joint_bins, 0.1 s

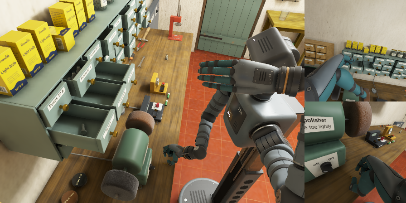R joints 12 4 -64 98 -35 -107 134, 370 -20 890, 45 14 -88, 34 -94 2, 11, tips 17 28 106, 17 65 108, 7 43 74, -10 41 66, -21 39 60. L joints 133 54 -44 109 -79 91 -88, 287 104 1554, 31 -76 -57, -93 -14 -33, 96, tips 15 12 123, 21 -106 124, 4 -106 125, -13 -107 122, -28 -104 102. Torso joints 855. Camera 511 535 1868, -7 -71 -70, -100 7 3

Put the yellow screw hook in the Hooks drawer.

127 124 131 119 130 131 131 30 128 128 128 128 128 128 128 128 128 128 128 128 128 128 128 128 128 128 128 128 128 128 255 128 128 128 128 128 128 128 128 128 128 128 128 128 128 128 128
